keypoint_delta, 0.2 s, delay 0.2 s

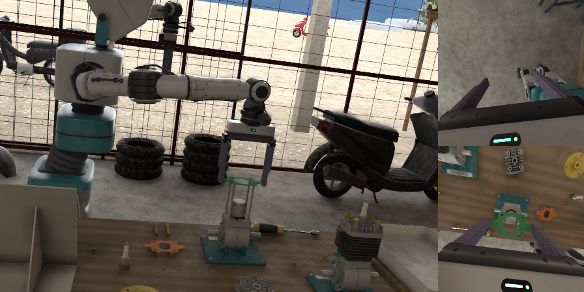R 125 412 1301, 0 100 0, -98 0 -17, 115. L -194 221 2021, 0 100 0, 18 0 -98, 128. Base. Camera 638, 3 24 97, 99 -14 0

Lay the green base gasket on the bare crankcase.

R500508500494501499505501501 L500500500
